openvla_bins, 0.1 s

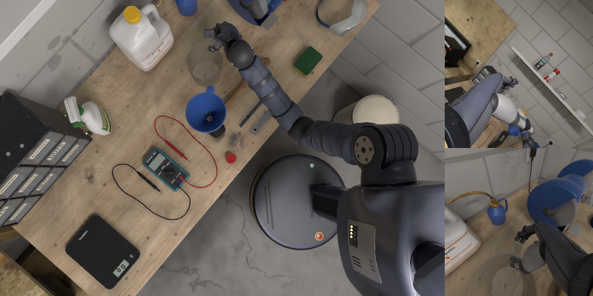R -31 -356 1102, -52 3 85, 29 -93 21, 40, tips 15 19 124, 23 73 126, 6 74 125, -10 43 55, -22 42 51. L 92 286 491, -15 -98 15, 99 -13 9, 96, tips 15 12 123, 21 -106 124, 4 -106 125, -13 -107 122, -28 -104 102. Camera 1198, 1 -7 -100

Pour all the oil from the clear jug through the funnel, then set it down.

128 128 128 128 128 128 65 127 120 131 129 132 129 128 132 130 128 128 128 128 128 128 128 128 128 128 128 128 255 128 128 128 128 128 128 128 128 128 128 128 128 128 128 128
